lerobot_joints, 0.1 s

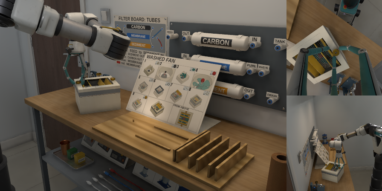R joints 60 39 -61 103 -111 103 164, 474 -114 139, 0 0 -100, 31 95 0, 39, tips 0 -26 199, 22 13 199, -22 13 199. Torso joints 479. Base. Camera -600 -951 513, 86 39 -32, 41 -91 -1
{"j1.pos": 60.4, "j2.pos": 38.6, "j3.pos": -61.5, "j4.pos": 102.5, "j5.pos": -111.1, "j6.pos": 103.0, "j7.pos": 163.7, "grip.pos": 22, "thumb_x.pos": 0.0, "thumb_y.pos": -25.6, "thumb_z.pos": 199.4, "index_x.pos": 22.4, "index_y.pos": 13.0, "index_z.pos": 199.3, "middle_x.pos": -22.1, "middle_y.pos": 12.7, "middle_z.pos": 199.5, "t1.pos": 478.5, "forward.pos": 0.0, "left.pos": 0.0, "turn_left.pos": 0.0}

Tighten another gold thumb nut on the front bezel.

{"j1.pos": 61.7, "j2.pos": 37.9, "j3.pos": -63.2, "j4.pos": 101.9, "j5.pos": -110.4, "j6.pos": 102.2, "j7.pos": 150.5, "grip.pos": 22, "thumb_x.pos": 0.0, "thumb_y.pos": -25.7, "thumb_z.pos": 199.4, "index_x.pos": 22.9, "index_y.pos": 13.5, "index_z.pos": 199.2, "middle_x.pos": -22.6, "middle_y.pos": 13.0, "middle_z.pos": 199.5, "t1.pos": 478.5, "forward.pos": 0.0, "left.pos": 0.0, "turn_left.pos": 0.0}
